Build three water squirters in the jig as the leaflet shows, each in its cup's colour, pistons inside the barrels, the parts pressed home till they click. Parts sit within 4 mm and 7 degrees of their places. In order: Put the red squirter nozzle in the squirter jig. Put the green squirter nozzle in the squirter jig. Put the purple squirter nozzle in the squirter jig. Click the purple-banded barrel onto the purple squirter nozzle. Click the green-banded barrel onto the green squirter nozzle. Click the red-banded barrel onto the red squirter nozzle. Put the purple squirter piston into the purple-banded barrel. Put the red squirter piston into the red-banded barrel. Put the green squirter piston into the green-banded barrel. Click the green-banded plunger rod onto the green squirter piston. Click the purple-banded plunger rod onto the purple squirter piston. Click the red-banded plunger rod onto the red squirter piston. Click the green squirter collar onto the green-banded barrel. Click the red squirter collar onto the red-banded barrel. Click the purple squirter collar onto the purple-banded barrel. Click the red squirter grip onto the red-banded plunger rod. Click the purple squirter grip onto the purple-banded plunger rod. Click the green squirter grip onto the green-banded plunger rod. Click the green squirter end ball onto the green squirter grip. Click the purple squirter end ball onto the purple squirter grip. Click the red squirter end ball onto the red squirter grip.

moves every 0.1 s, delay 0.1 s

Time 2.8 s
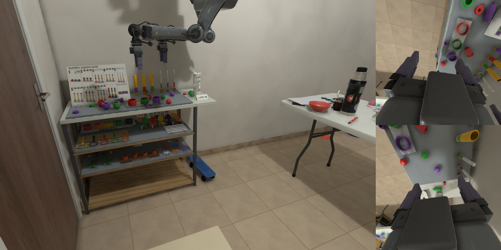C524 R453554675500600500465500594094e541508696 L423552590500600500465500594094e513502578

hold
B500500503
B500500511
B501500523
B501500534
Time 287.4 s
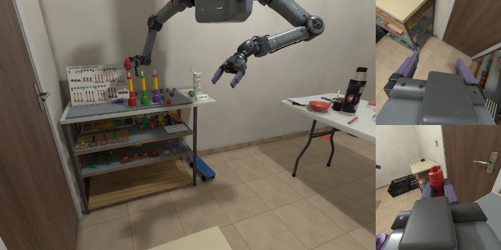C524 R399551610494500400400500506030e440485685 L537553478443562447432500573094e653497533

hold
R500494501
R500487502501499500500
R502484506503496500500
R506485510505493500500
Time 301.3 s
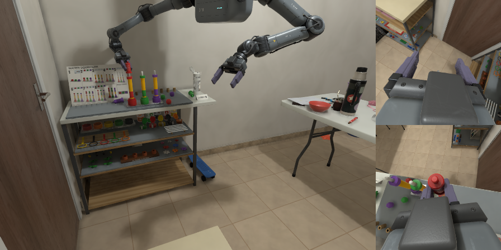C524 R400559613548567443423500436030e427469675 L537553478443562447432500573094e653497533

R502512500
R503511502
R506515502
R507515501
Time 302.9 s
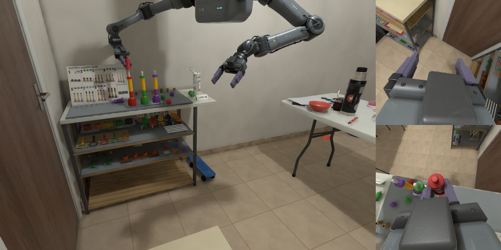C524 R400551613547567443423500436030e428465678 L537553478443562447432500573094e653497533

hold
hold
R500505500
R500512500
R501519500
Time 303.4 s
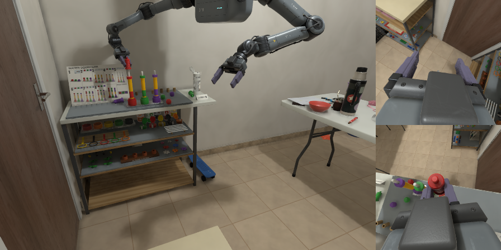C524 R400552613547567443423500436030e428466678 L537553478443562447432500573094e653497533

R500523500
R500520500
R500513500500500500518
R500507500
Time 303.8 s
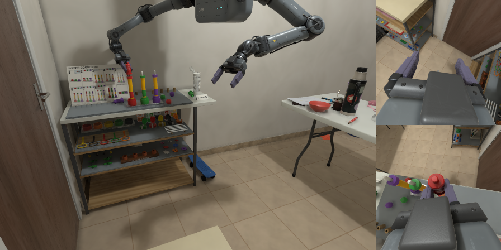C524 R400561613548567443423500436030e427470674 L537553478443562447432500573094e653497533

hold
R500501500
hold
hold
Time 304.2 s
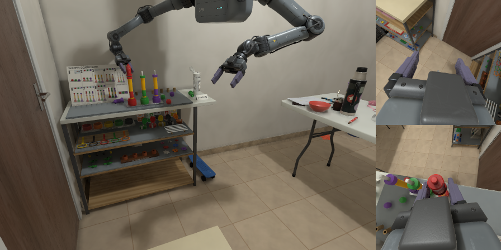C524 R400563613548567443423500436048e427471673 L537553478443562447432500573094e653497533

hold
hold
hold
R500493500
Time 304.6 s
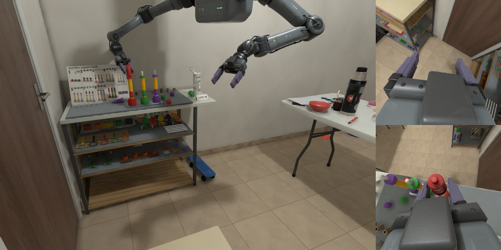C524 R400563613548567443423500436048e427471673 L537553478443562447432500573094e653497533

R500484500
R499474500
R500466500500500500503
R499462500500501500500
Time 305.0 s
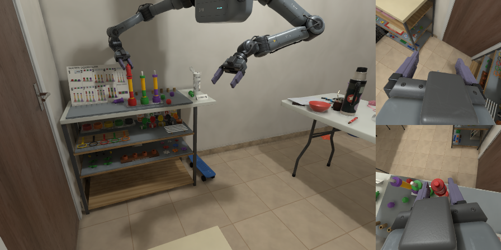C524 R400556613547567443423500436048e427468676 L537553478443562447432500573094e653497533

R497464499501502500500
R490474496503507502500
R482485493505512503500
R476497493508517504500
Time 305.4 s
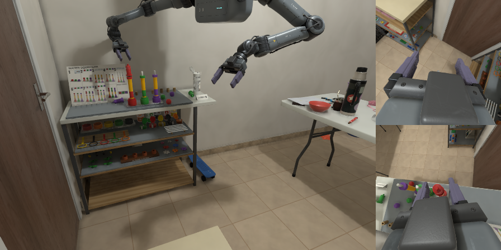C524 R397541611541570442418500443051e430461683 L537553478443562447432500573094e653497533

R472505493510522505500
R471509497511524505500
R472511500512524504500
R474511505512524503500
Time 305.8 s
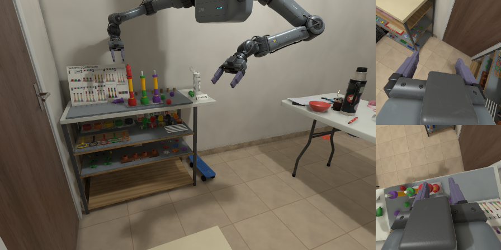C524 R385543609517581444404501472051e432458687 L537553478443562447432500573094e653497533

R476512510513524501500
R479513516513524500500
R482512519512524499500
R487512523512524498500
